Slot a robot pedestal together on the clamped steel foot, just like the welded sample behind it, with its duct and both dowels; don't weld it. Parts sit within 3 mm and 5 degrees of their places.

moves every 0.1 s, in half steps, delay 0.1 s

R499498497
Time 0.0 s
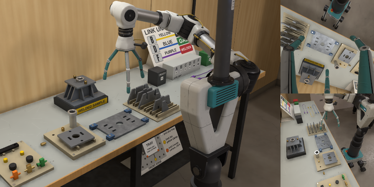C526 R487657597500600500423500436175t500404700i583548700m417548700e557610645

R506502501500494500500t500506500i495497500m505497500e511500505
R518508509500484500500t500512500i490494500m510494500e528492512
R535520524500466500500t500512500i490494500m510494500e558480523
R553530538500448500500t500511500i491495500m509495500e584470529
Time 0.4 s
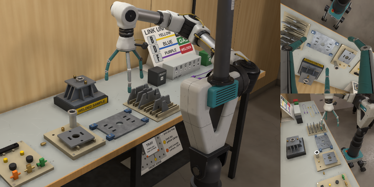C526 R489658599500600500428500431156t500416700i573542700m427542700e561609647

R569538550500432500500t500511500i490495500m510495500e597480533
R579544557500422500500t500511500i491495500m509495500e604504539
R584546560500418500500t500511500i491495500m509495500e602534542
R585548563500416500500t500511500i491494500m509494500
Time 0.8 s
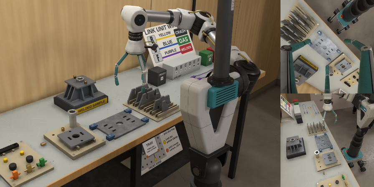C526 R500665608499600500459500409129t500430700i562536700m438536700e576607652

R585548563501416498500t500511500i491494500m509494500
R585548563501414498500t500511500i490494500m510494500
R585550563501414498500t500511500i490495500m510495500
R586550561501414498500t500511500i490495500m510495500
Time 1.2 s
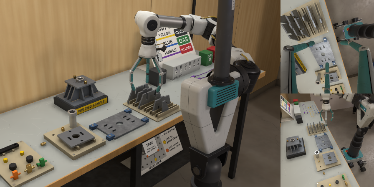C526 R514673618500600499503500400099t500446700i549528700m451528700e592616658

R586552561501414498500t500512500i490494500m510494500
R586554561501414498500t500512500i490494500m510494500
R582564559500418500500t500512500i490494500m510494500
R577574557500422500500t500512500i489494500m511494500e608548494
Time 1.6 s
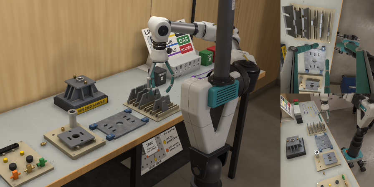C526 R525680627500600500542500409072t500460700i538522700m462522700e604622659

R561576544502438501500t500513500i489494500m511494500e589540491
R542570528503458499500t500513500i489494500m511494500
R521550513t500506500i490494500m510494500
Rt500504500i495497500m505497500
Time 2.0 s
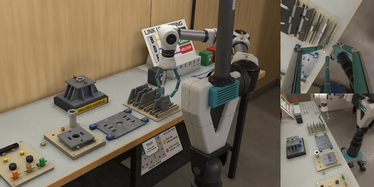C526 R535692634500600500569500427039t500477700i524514700m476514700e618629658

R500512500500496500500t500503499i498499499m502498499
R499502497t500501500i498499500m501499500
hold
Ri499499500
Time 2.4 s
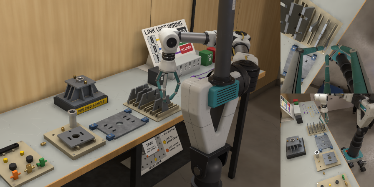C526 R535695634500600500571500429031t500479700i519511700m480511700e620631658

Rm501500500
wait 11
R500496496
hold
hold
hold
hold
R498504499
R497510501
R496516503
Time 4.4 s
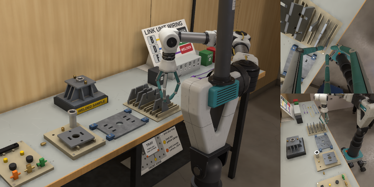C526 R535694634500600500571500429030t500478700i518510699m481511700e620631658

R496518503t500504500i498499500m503498500
R497522501t500506500i496498500m505497500
R498524499t500506500i496498500m505497500
R499522497t500506500i496498500m505497500
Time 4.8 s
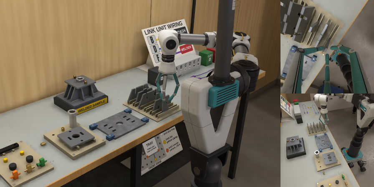C526 R535698635500600500571500429024t500482700i517509699m484509700e620632658

Rt500506500i496498500m505497500
R499506497t500506500i496498500m505497500
Rt500501499i496498500
Rt500500499i500499500
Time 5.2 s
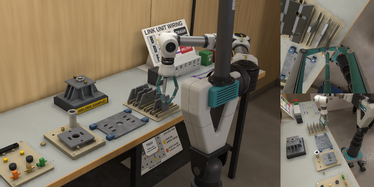C526 R535700635500600500571500429012t500489700i512507699m490507700e620633658

Rt500509497i493495497m509494496
Rt500518494i485490493m516489492
Rt500523491i478486489m521485488
R501490498t500521492i482486491
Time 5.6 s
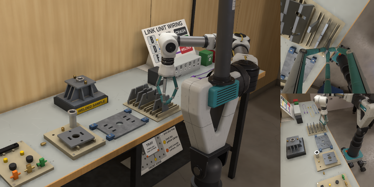C526 R535701635500600500571500429005t500490699i507506698m496506698e620633658

R502482496m518485490
R500474496t500520492i485486492m517485491
R500472496
R499478497
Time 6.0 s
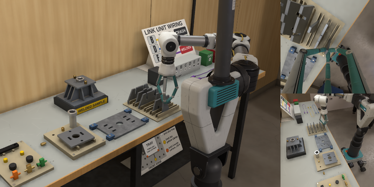C526 R535699635500600500571500429003t500490699i505506698m497506698e620632658

R499484497
Ri485485492m516484491
hold
hold
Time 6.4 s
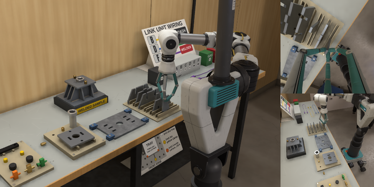C526 R535697635500600500571500429003t500490699i505505698m497506698e620632658

hold
R499480497m515483491
R499458497
R497424496500498500500
R493400492500490500500i486484492
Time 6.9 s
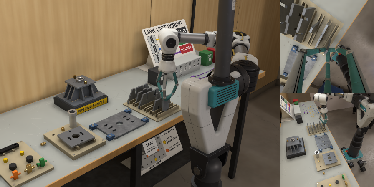C526 R535693635500600500571500429003t500490699i505505698m497505698e619630658

R479398485501470498500e474456503
R464410478500450500500t500521492m514482491
R451434473500432500500
R446456470500424500500
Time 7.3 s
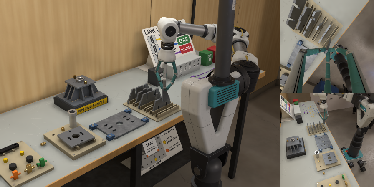C526 R532680634500600500579500438003t500490699i505505698m497505698e615625658

R443472467502420501500
R443482467502420501500
R443490467502420501500t500522491i487485492m513482491
R443494467502420501500
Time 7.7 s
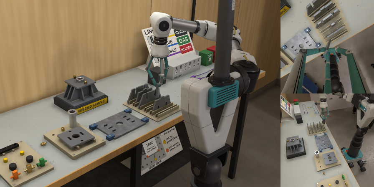C526 R523675629500600500598500480003t500490699i505505698m497505698e602622659

R443496467502420501500
R443496467501418503500e442502495
R444496469501418503500e447496494
R444496469501418503500i488484493m512482492e445500493
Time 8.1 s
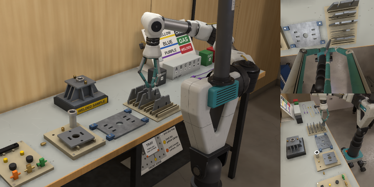C526 R515675625499600500598501518003t500490699i505505698m497505698e594623659

R445498468502420501500e445504493
R443498467502420501500e442506491
R443498467502420501500e443504489
R443496467502420501500e451484486
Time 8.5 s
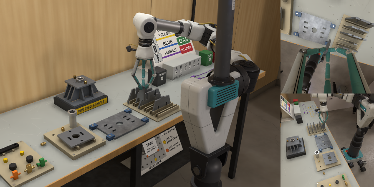C526 R506675621499600500581501558003t500490699i506505698m497505698e584623657

R445496468502420501500e452478485
R445496468504420502500i489485493m511481492e454476484
R443498467503418504500e448492483
R443498467501418503500e446500482
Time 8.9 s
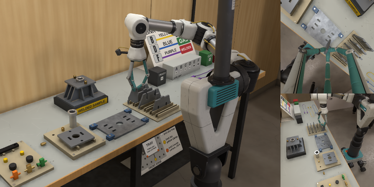C526 R496675615498600501545500589003t500490699i506504698m496505698e573619654

R442498469502418501500e445504481
R444498469502420501500e447504480
R444500469504420502500e450502479
R445504468504420502500t500523490i490485493m510481492
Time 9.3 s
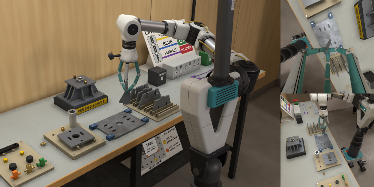C526 R488675612498600500508500600003t500490699i506504698m496505698e567619652

R443510467504418502500
R443520467504418502500
R442536469504420502500
R446554469504422502500
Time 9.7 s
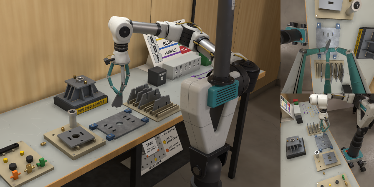C526 R479676607497600501465498594003t500489699i506504697m496504698e558620648

R457578474502438501500i491485494m509481493
R471594481502456501500
R485590490
R494572495
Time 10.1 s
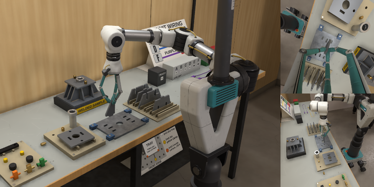C526 R471689603496600501433497574003t500489699i506504698m496504698e551628645

R498542495
R500520496
Ri492484494
hold
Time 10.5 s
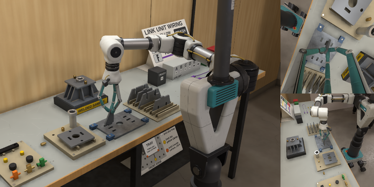C526 R471696603496600501431497572003t500489699i506504698m496504698e551631645

hold
hold
hold
R501502498496500496500
R502506501492502494500
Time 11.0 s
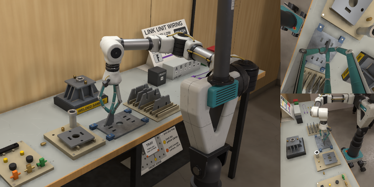C526 R471697603496600501431497572003t500489699i506504698m496504698e552631646

R502512501492502494500
R501512498493502496500
R501512498
R499514497
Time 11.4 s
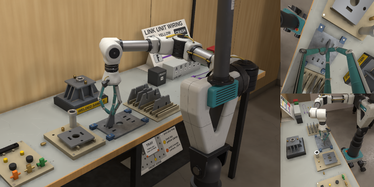C526 R471699603499600496432502573003t500489699i506504698m496504698e552634646

R499514497
R499514497
hold
hold
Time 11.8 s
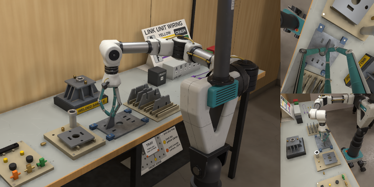C526 R471701603499600496432502573003t500489699i506504698m496504698e552635646

hold
Rt500525490i493484495m508482494
hold
Rt500513495i496492497m505492497
Rt500499500i500500499m500500499
Ri501500500m499500500
Rt500499500i501500500m498500500
Rt500499500i502500500m498500500
Rt500498500i503501500m497501500
Rt500492500i510505501m488505501
Rt500492500
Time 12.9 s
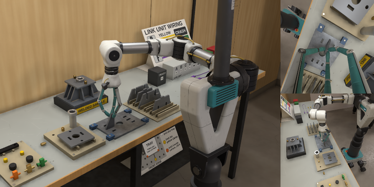C526 R471702603499600496432502573010t500485700i509505698m494506698e552635646

Rt500496500
R501494498i503501501m497501501
R501478498
R503458499
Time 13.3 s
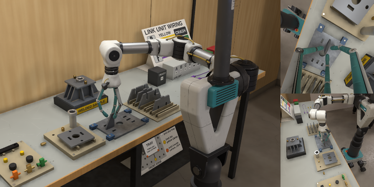C526 R471702603499600496432502573029t500478700i517510699m483510699e552635646

R510430507
R525416522
R549418545
R571436567503498499500
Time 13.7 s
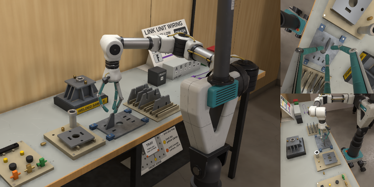C526 R473692605498600496432502573030t500479700i518510700m482511700e555629647

R587460584
R595478592
R597490596
R599496597504498497500
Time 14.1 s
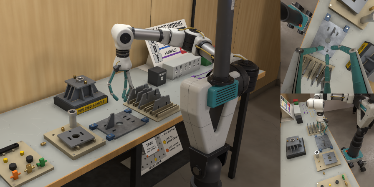C526 R486685618498600497431501572030t500479700i518510700m482511700e571628654

R600498595
R600498595
R600498595
R599500597
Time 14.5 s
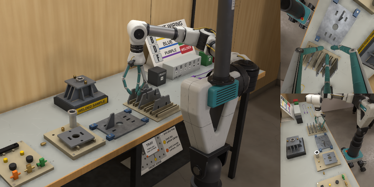C526 R502685634499600498431501572030t500479700i518510700m482511700e589629659

R599502597504498497500e613502508
R598508594e611502502
R589522585
R578538573
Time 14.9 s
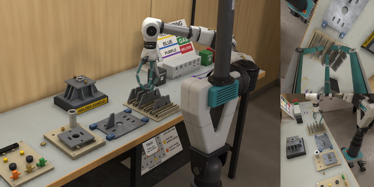C526 R517686649499600499430500571030t500479700i518510700m482511700e606630660

R554546549
R530544529
R512530511
hold
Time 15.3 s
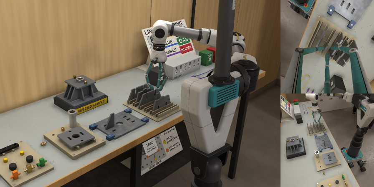C526 R526692657500600499430500571030t500479700i518510700m482511700e613632659

hold
hold
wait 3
R499504497
R499510497
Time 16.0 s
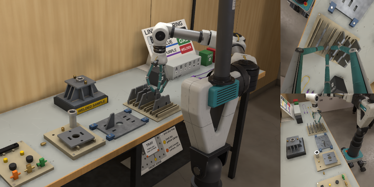C526 R526695658500600500430500571030t500479700i518510700m482511700e614633659

R499516497502500501500
R499518497t500503500i497499500m503498500
R501522498t500505500i495498500m505497500
R501524498t500505500i495498500m505497500
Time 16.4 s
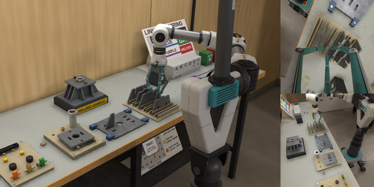C526 R526697658500600500430500571026t500481700i517510700m484510700e615634659

R499522497t500505500i496497500m505497500
Rt500505500i496497500m505497500
Rt500505500i496497500m505497500
Rt500501500i495498500
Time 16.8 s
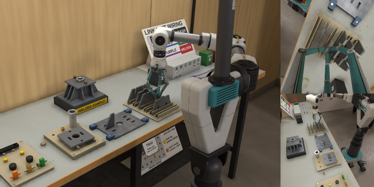C526 R526700658500600500430500571014t500487700i512507700m489506700e615636659

Rt500507497i492495496m508494496
Rt500514494i485490492m516489491
Rt500520492i481487490m521486489
Ri485488492m517486491
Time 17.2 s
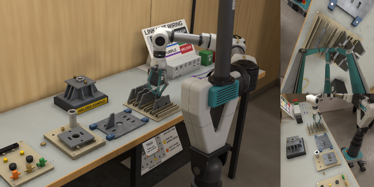C526 R526701658500600500430500571004t500488699i505505698m495505698e615636659

R500488496t500519492i485487492
R500480496t500519493
R499474497t500518493i486486492m515485491
R499474497
